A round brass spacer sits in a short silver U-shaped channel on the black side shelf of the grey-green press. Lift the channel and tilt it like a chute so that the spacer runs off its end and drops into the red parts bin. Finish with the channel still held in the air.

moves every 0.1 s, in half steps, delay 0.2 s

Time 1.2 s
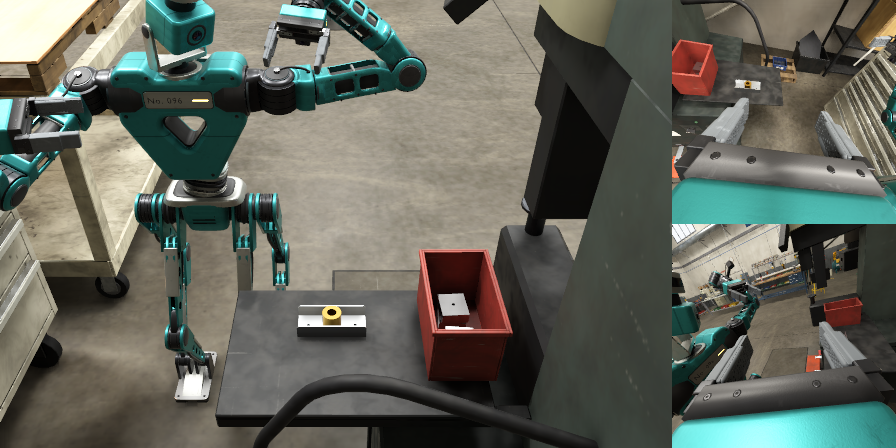C538 R392620483596507527526511404094e326673513 L478621541480550416402492519094e542644592

hold
L510506485501498503500
L525512464503494507500e508522382
L537522438505488511500e497536341
Re503502499 L546530418509484516500e483558365
L548536409510478517500e480566419
L544540407513474516500e485558458
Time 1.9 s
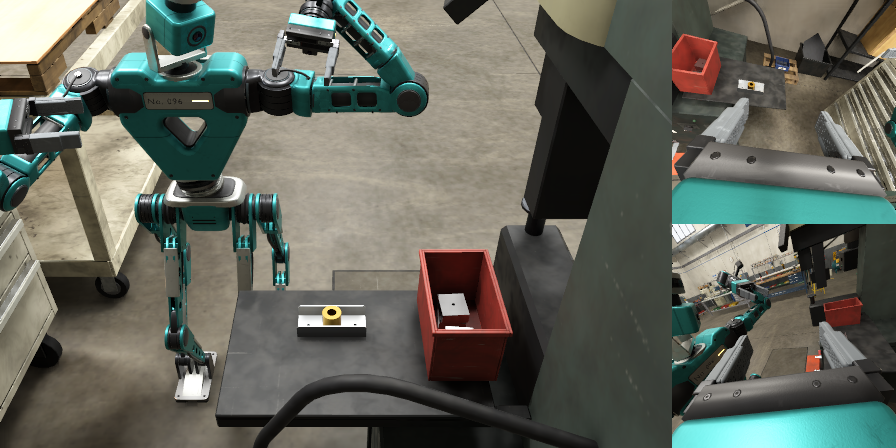C538 R392620483596507527526511404094e326673513 L484624531481550416402485513094e543649570

L534542404514472515500e490538483
L525544403515470513500e497518501
L517544408517468511500e503492507
L512542411517466511500e500478493
L507542415516466509500e488488460
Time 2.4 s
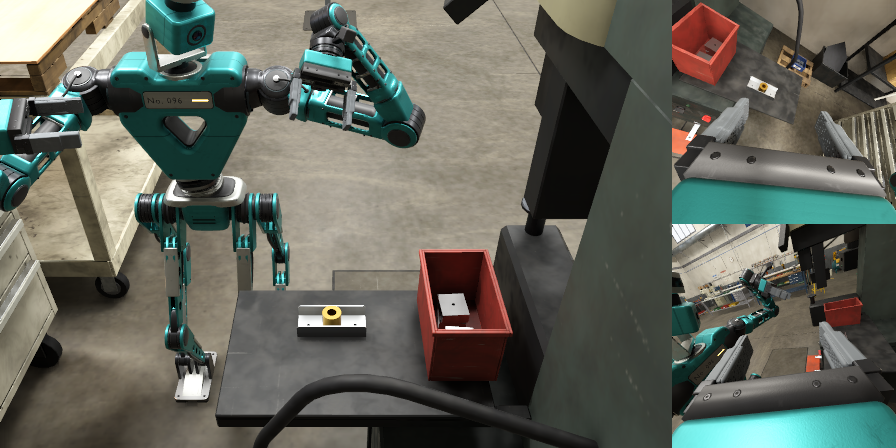C538 R392620483596507527526511404094e327673513 L494635505493560420406471486094e539662557

L501544421515466506500e471502429
L496544425514466505500e464508425
L495544429515464503500e468500437
L494546435515464503500e474484453
L491548438514464500500e474478456
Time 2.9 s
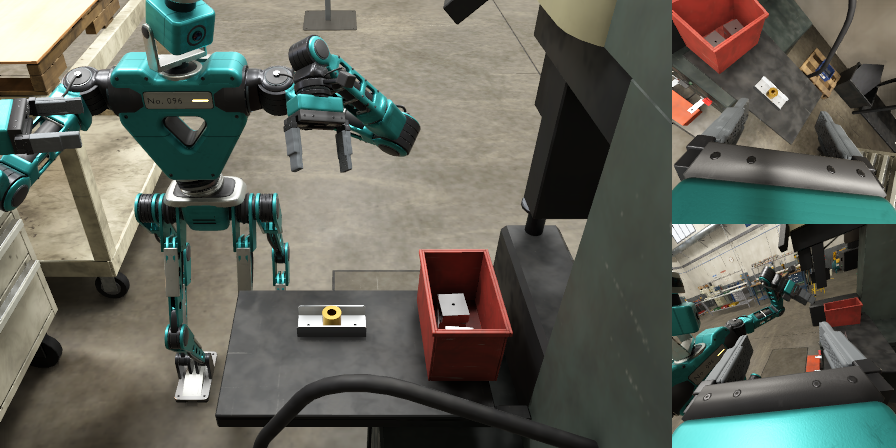C538 R393620483596507527526511404094e327673513 L494648482513572432418469452094e534661544

L492548441513466499500e475474461
L491548446513466499500e473472462
Re499500502 L492550451513464499500e468476461
L493554454512464496500e463482458
L493554457512464496500e462482460
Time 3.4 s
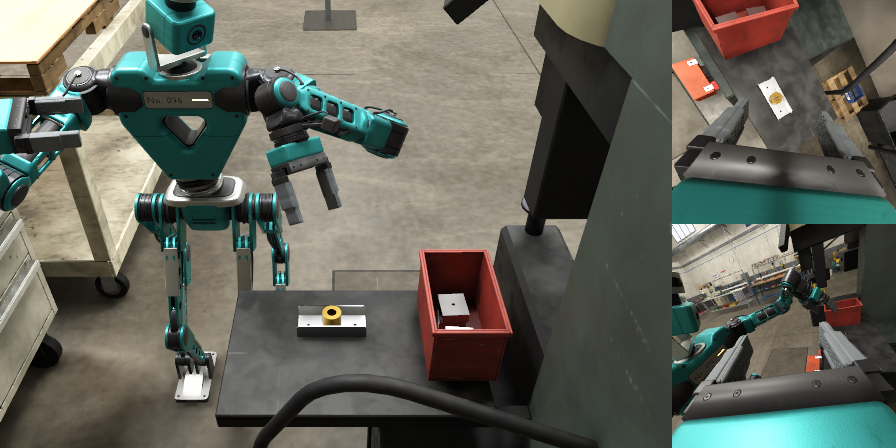C538 R392620483596507527526511404094e327673513 L492661466532581451439478424094e526655532

Re500500500 L494554462512464496500e460486463
Re501500498 L495558468512464496500e457492463
L495562472511466498500e454502464
L497562476509466497500e458506469
L500568483511466498500e459504472
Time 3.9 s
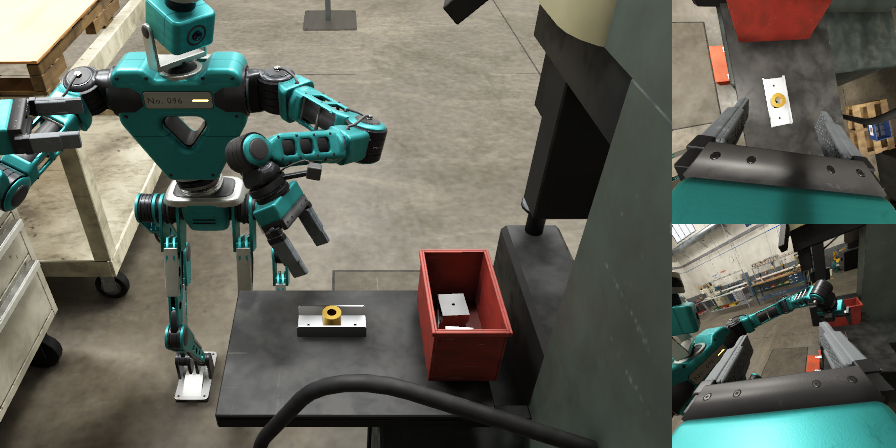C538 R392620483596507527526511404094e327673513 L490677456549584476469491405094e515651520

Re498500499 L500562490510470500500e466500479
Re498500499 L501550496507476500500e476496486
L501532498503484502500e487498494
Re499500502 L502518501502492501500e495494497
hold
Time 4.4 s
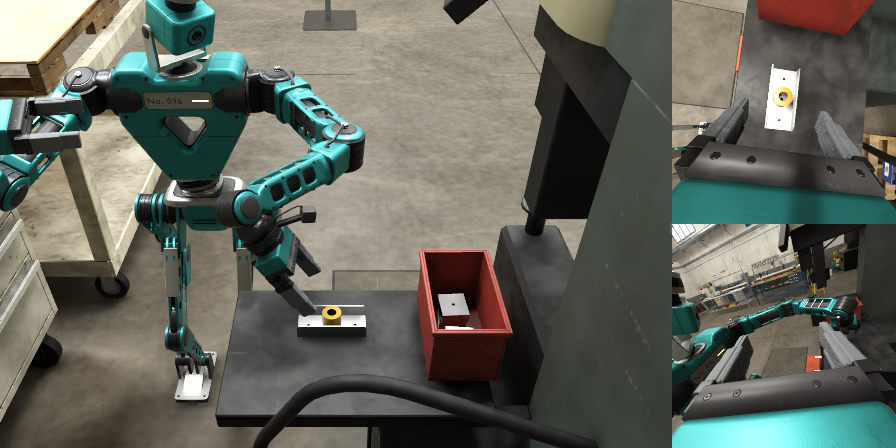C538 R392620483596507527526511404094e326673513 L490692452553585497495499400094e504651513

L498502499
hold
L500500500
hold
L500514500500498500500
Re501500498 L501534498e500500500
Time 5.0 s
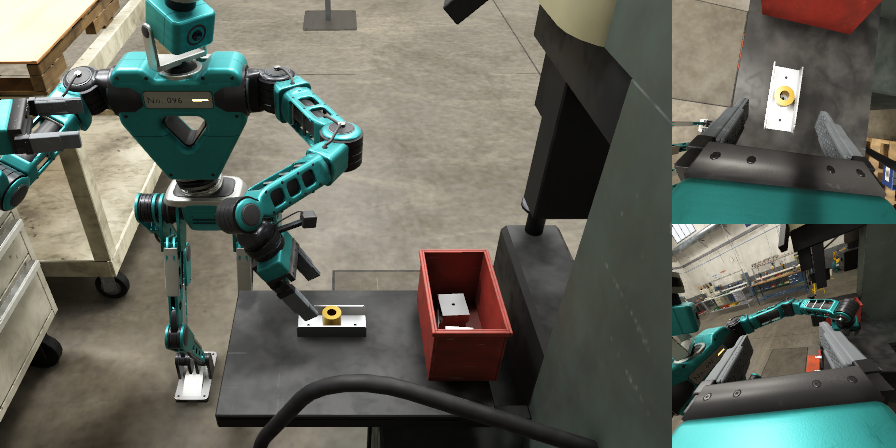C538 R392620483596507527526511404094e326673513 L490694452553585499498500400094e503650513

L501552498e500504500
L503558499500500500460
L503554499499500502460
L503538499499500502460
L503518499500500500460
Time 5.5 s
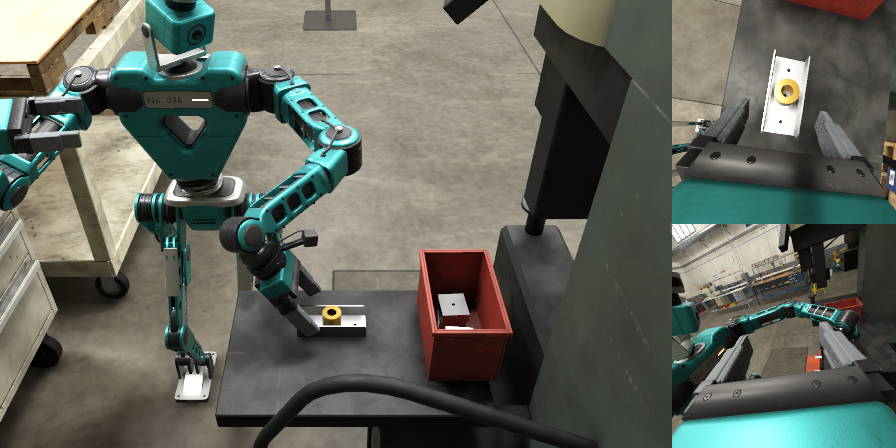C538 R392620483596507527526511404094e326673513 L490704452553585500499500400093e503653513

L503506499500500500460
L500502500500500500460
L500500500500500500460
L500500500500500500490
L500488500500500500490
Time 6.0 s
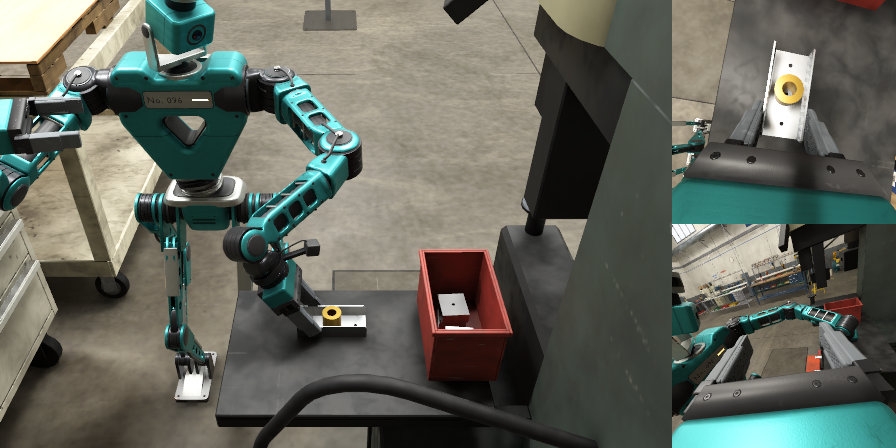C538 R392620483596507527526511404094e326673513 L491710452553585500499500400056e503655513

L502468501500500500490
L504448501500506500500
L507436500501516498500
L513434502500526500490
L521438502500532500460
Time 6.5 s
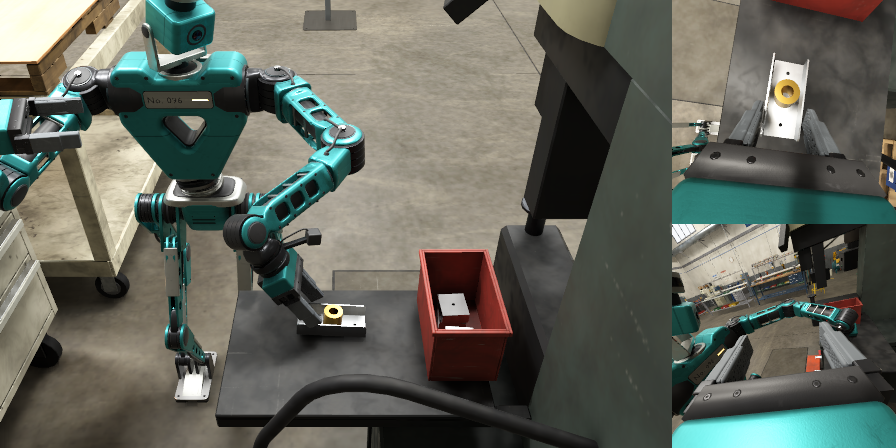C538 R392620483596507527526511404094e326673513 L491702452552585498496500400057e504652513

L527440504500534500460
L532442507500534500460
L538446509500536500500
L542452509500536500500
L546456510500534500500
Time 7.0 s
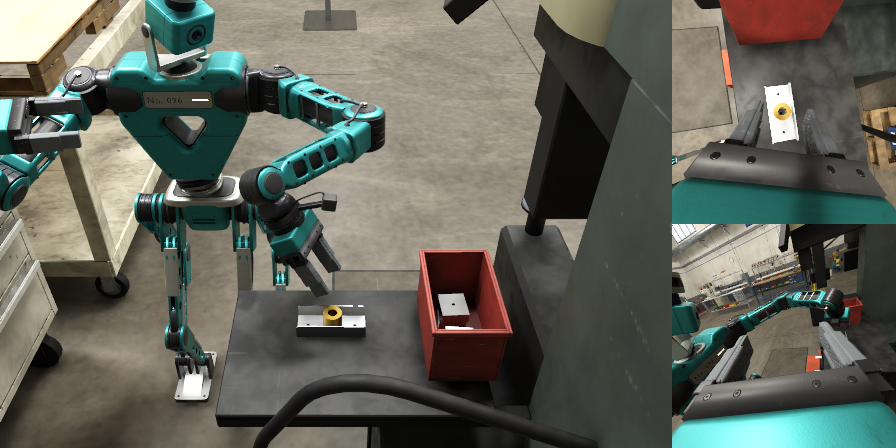C538 R392620483596507527526511404094e326673513 L498684453549585481465500406056e515644521

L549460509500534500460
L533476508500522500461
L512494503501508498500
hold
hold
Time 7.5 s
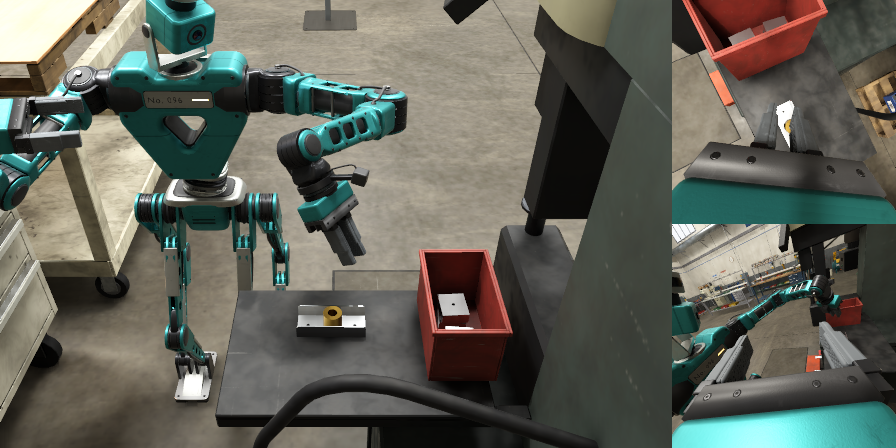C538 R393620483596507527526511404094e326673513 L509675456542585468441500419017e526642533

L500500500500498500540
L489506498500492500540
L476514496501484503540
L467520495501476503540
L463524494502470501540
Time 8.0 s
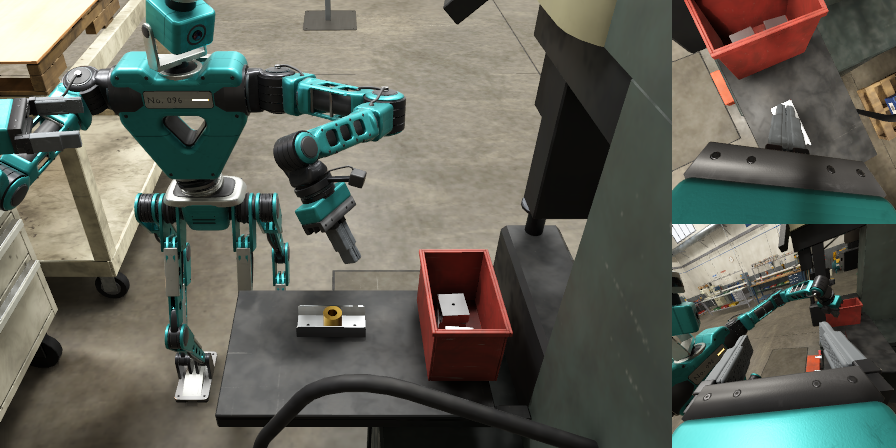C538 R392620483596507527526511404094e326673513 L507676455544585470444500417005e526642532

L460526492502468501540
L460528492502470501540
L463532494500470500540e458500466
L466532493498468499540e455496467
L468534493498468499540e454496468
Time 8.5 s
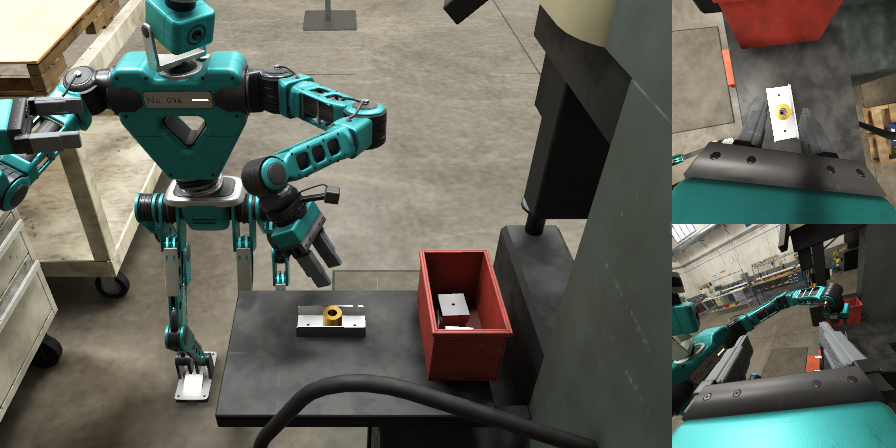C538 R392620483596507527526511404094e326673513 L497683453549586485469501405050e515643521

L473538496499470497500e456496472
L484534499499476497500e470498484
L491526499498482499500e479502488
L496518499500490500500e489500495
L500512500e497494501
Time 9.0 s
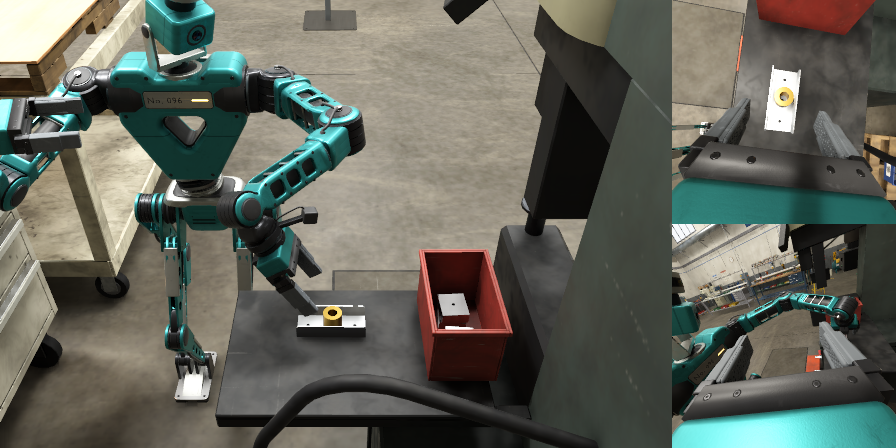C538 R392620483596507527526511404094e326673513 L490693452553585498496500400094e504642514

hold
hold
hold
L500520500
L501544498500502500500
L503558499
